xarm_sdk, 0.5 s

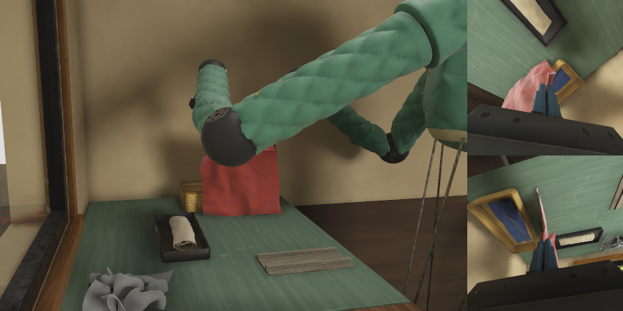R 628 -132 258, 34 24 -91, -61 79 -2, 2. L 790 -3 262, 12 -15 -98, 92 -35 16, 2. Base. Camera 141 1219 467, 41 -89 -18, -91 -42 1
right.set_servo_cartesian([628.2, -132.4, 258.1, -178.8, 24.2, -141.8])
right.set_gripper_position(14)
left.set_servo_cartesian([790.3, -2.8, 262.0, 170.7, 5.4, 68.1])
left.set_gripper_position(15)
base.move(0.0, 0.0, 0.0)

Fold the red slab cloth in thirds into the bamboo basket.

right.set_servo_cartesian([602.4, -99.0, 226.4, -176.6, 21.7, -141.0])
right.set_gripper_position(26)
left.set_servo_cartesian([764.4, 31.4, 228.8, 168.9, 7.3, 69.1])
left.set_gripper_position(27)
